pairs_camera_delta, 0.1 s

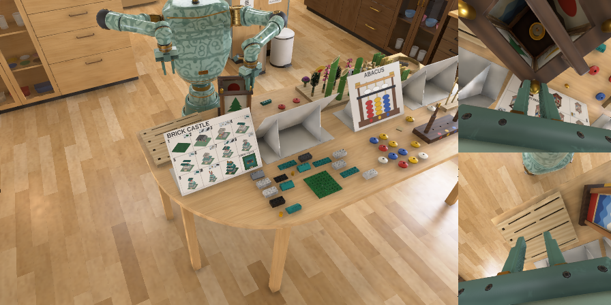R -301 -407 1704, 3 73 68, 97 -18 16, 32. L 104 -331 1703, 1 72 69, 77 -45 46, 17. Base. Camera 1209, -2 -72 -69

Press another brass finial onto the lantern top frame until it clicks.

L: position x=+0 y=+4 z=+4 grip=-17
